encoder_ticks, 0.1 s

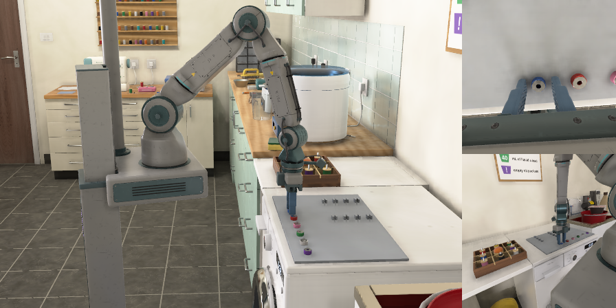R joints 22 40 -10 124 22 17 -37, 411 -206 23, 0 0 -100, -24 -97 0, 35. Torso joints 604. Base. Camera -198 -1643 624, 27 93 -27, 96 -28 0
2296,2507,1934,3457,2302,2245,1630,35,604,0,0,2048

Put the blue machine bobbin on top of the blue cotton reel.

2296,2507,1934,3458,2302,2245,1630,0,604,0,0,2048
